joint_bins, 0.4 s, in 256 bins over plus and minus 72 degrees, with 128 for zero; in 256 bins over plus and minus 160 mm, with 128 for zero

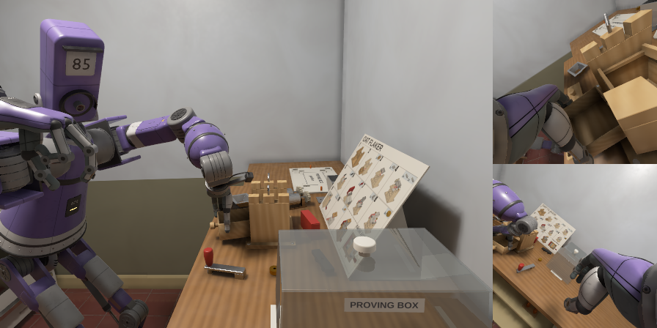R joints 117 76 -42 102 96 -84 4, 489 -340 319, 19 9 -98, 89 41 21, 38, tips 15 20 124, 24 73 125, 6 73 125, -10 41 66. L joints 134 3 -121 62 109 -108 168, 548 86 56, 1 1 -100, 45 -89 0, 91, tips 15 9 124, 20 -100 126, 4 -94 126, -12 -93 122. Torso joints 369. Base. Camera 902 -658 437, -34 91 -25, 94 34 -6

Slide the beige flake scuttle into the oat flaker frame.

128 128 128 128 128 128 128 102 128 128 128 128 128 128 128 128 128 128 128 128 128 129 127 127 123 130 119 201 128 128 128 128 128 128 128 128 128 128 128 128 128 128 128 128
